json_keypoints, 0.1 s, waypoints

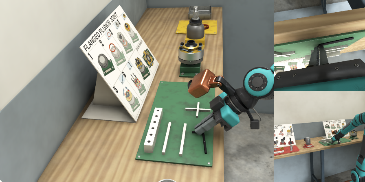R 597 -85 823, 73 0 -69, -1 100 0, 5. Camera 654 687 1427, 13 -85 -51, -99 -11 -8
{"arm": {"points": [509.4, -85.6, 904.8, 596.9, -97.8, 822.6, 596.7, -72.4, 822.5]}}

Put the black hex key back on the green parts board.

{"arm": {"points": [509.7, -85.2, 904.2, 597.6, -102.9, 822.5, 597.4, -67.4, 822.3]}}
